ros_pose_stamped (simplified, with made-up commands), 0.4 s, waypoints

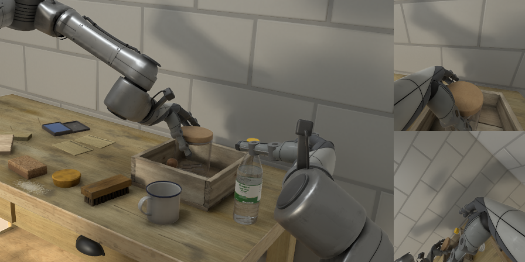R 620 -136 250, 6 100 -4, 100 -7 -6, 104, tips 9 -10 133, 25 112 135, 7 113 135, -11 113 131. L 730 259 102, 58 -28 -77, -61 -77 -18, 98, tips 9 7 133, 25 -118 131, 7 -96 136, -12 -89 132. Camera 125 -623 488, 54 78 -32, 83 -56 6
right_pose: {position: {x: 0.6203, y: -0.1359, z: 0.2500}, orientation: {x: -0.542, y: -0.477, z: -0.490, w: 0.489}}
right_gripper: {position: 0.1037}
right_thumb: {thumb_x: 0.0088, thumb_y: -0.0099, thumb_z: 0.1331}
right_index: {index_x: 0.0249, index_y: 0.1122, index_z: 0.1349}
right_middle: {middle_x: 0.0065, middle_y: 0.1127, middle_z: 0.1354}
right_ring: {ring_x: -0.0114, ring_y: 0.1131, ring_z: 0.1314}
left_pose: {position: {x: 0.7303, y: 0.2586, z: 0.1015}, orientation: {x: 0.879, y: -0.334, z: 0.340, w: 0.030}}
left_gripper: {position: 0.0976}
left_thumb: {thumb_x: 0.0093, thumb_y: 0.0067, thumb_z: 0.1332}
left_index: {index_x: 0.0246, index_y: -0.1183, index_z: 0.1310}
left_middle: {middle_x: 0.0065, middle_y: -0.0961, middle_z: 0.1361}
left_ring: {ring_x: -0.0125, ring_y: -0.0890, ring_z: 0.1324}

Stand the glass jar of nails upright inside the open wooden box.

right_pose: {position: {x: 0.6198, y: -0.1362, z: 0.2502}, orientation: {x: -0.542, y: -0.477, z: -0.490, w: 0.489}}
left_pose: {position: {x: 0.7296, y: 0.2588, z: 0.0860}, orientation: {x: 0.879, y: -0.334, z: 0.340, w: 0.030}}
left_gripper: {position: 0.0825}
left_thumb: {thumb_x: 0.0135, thumb_y: -0.0179, thumb_z: 0.1358}
left_middle: {middle_x: 0.0069, middle_y: -0.0853, middle_z: 0.1348}
left_ring: {ring_x: -0.0116, ring_y: -0.0750, ring_z: 0.1305}
